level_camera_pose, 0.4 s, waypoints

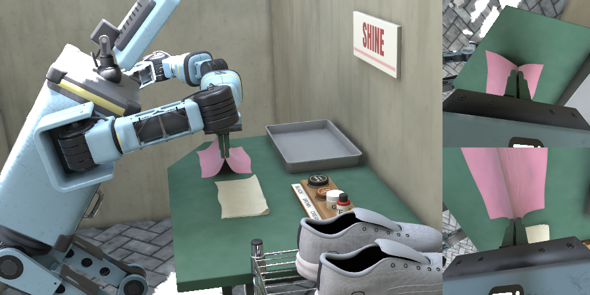R -38 623 1734, 1 100 1, 100 -1 9, 2. L -56 623 1958, 0 100 0, 100 0 9, 2. Base. Camera 694, -3 33 94, 100 8 0
R490656683501600501600499509002 L486656740500600500600500509002 B500500500

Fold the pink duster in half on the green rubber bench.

R485641682501600500600499509000 L480641740500600500599500510000
